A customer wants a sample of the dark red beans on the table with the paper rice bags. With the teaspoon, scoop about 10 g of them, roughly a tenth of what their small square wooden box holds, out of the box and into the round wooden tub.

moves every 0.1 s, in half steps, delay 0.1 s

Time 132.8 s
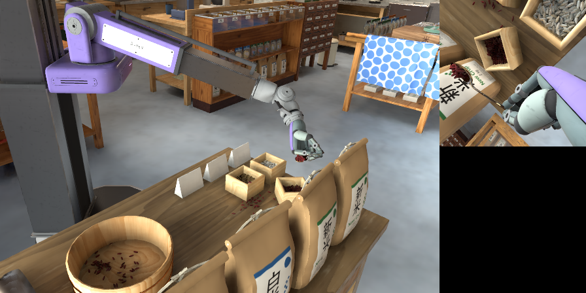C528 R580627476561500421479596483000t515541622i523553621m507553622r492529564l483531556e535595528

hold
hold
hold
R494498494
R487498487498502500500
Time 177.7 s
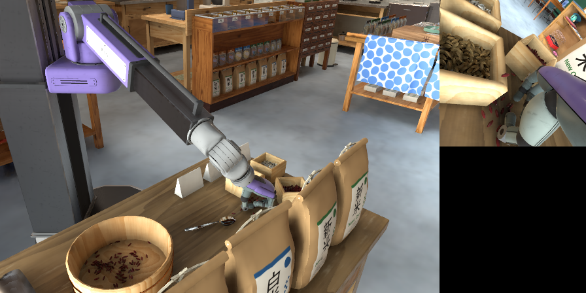C528 R535658446500600500595500531007t518529604i518566605m506536587r492531578l481532570e493601452

hold
hold
hold
Rt500504501i500496500
Rt500505500
Rt500504500i501495499
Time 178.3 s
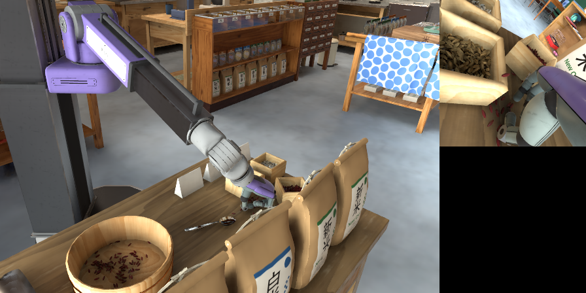C528 R534659446500600500595500531007t518529604i518566605m506536587r492531578l481532570e493601452

Rt500502500i501495499
Rt500501500i501495499
Rt500502500i500495499
Rt500503500i500495499
Rt500503500i501495499
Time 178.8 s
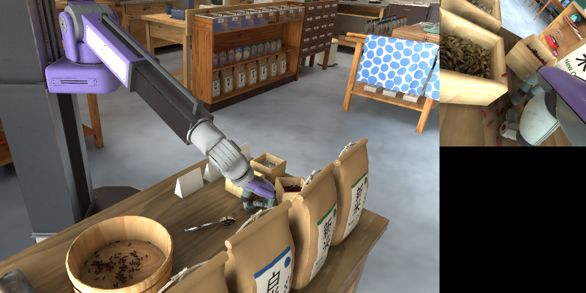C528 R534658446500600500595500531000t518535604i519558604m506536587r492531578l481532570e493601452

Rt500504500i501495499
Ri501495499
R498500502t500503500i500496499
R498502502t500503500i500497499
Rt500504500
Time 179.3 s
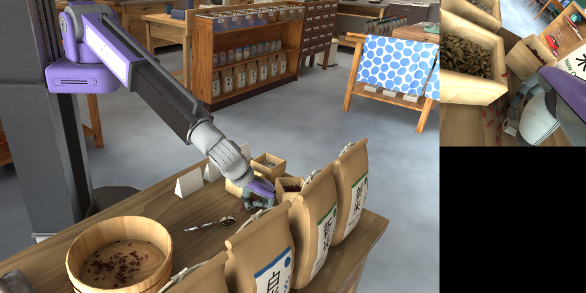C528 R534659446500600500595500531000t517539604i520551603m506536587r492531578l481532570e493601452

R500502500
hold
Rt500503499
R500500500
hold
hold
